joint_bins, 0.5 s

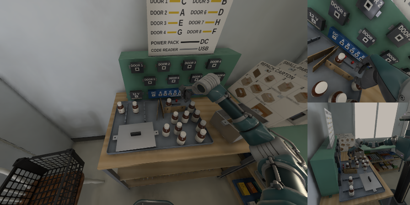R joints 55 44 -43 100 48 -77 28, 628 -178 147, 6 1 -100, 98 18 7, 13, tips 15 33 124, 24 61 125, 6 61 126, -10 40 66, -22 40 59. Torso joints 673. Base. Camera 136 -1 580, 72 3 -69, 4 -100 0

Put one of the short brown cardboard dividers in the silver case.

126 107 117 121 105 127 145 35 128 128 128 128 128 128 128 128 128 128 128 128 128 128 128 128 128 128 128
